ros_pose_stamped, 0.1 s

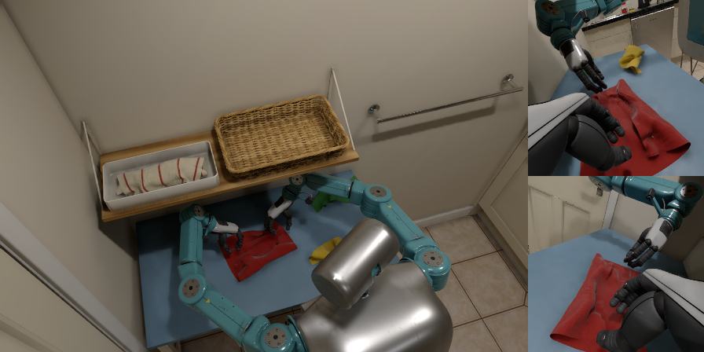R 541 10 59, -36 3 -93, 13 99 -2, 39, tips 15 20 124, 21 74 125, 4 74 125. L 544 204 63, -41 4 -91, -7 99 7, 17, tips 15 -31 124, 21 -63 125, 4 -63 125. Base. Camera -146 358 1386, 56 -24 -79, -43 -90 -3
right_pose: {position: {x: 0.5408, y: 0.0096, z: 0.0591}, orientation: {x: -0.068, y: -0.980, z: -0.004, w: 0.186}}
right_gripper: {position: 0.0386}
right_thumb: {thumb_x: 0.0148, thumb_y: 0.0203, thumb_z: 0.1243}
right_index: {index_x: 0.0212, index_y: 0.0740, index_z: 0.1254}
right_middle: {middle_x: 0.0041, middle_y: 0.0739, middle_z: 0.1252}
left_pose: {position: {x: 0.5444, y: 0.2043, z: 0.0627}, orientation: {x: 0.044, y: -0.976, z: -0.028, w: 0.210}}
left_gripper: {position: 0.0166}
left_thumb: {thumb_x: 0.0150, thumb_y: -0.0313, thumb_z: 0.1243}
left_index: {index_x: 0.0209, index_y: -0.0628, index_z: 0.1253}
left_middle: {middle_x: 0.0041, middle_y: -0.0630, middle_z: 0.1254}
base: {forward: 0.0000, left: 0.0000, turn_left: 0.000}

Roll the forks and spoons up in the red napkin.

right_pose: {position: {x: 0.5500, y: 0.0113, z: 0.0646}, orientation: {x: -0.068, y: -0.987, z: -0.004, w: 0.144}}
right_gripper: {position: 0.0418}
right_thumb: {thumb_x: 0.0149, thumb_y: 0.0187, thumb_z: 0.1243}
right_index: {index_x: 0.0212, index_y: 0.0750, index_z: 0.1254}
right_middle: {middle_x: 0.0041, middle_y: 0.0759, middle_z: 0.1252}
left_pose: {position: {x: 0.5578, y: 0.2041, z: 0.0671}, orientation: {x: 0.044, y: -0.986, z: -0.018, w: 0.157}}
left_gripper: {position: 0.0246}
left_thumb: {thumb_x: 0.0150, thumb_y: -0.0273, thumb_z: 0.1243}
left_index: {index_x: 0.0211, index_y: -0.0676, index_z: 0.1253}
left_middle: {middle_x: 0.0041, middle_y: -0.0660, middle_z: 0.1254}
base: {forward: 0.0001, left: 0.0000, turn_left: 0.000}
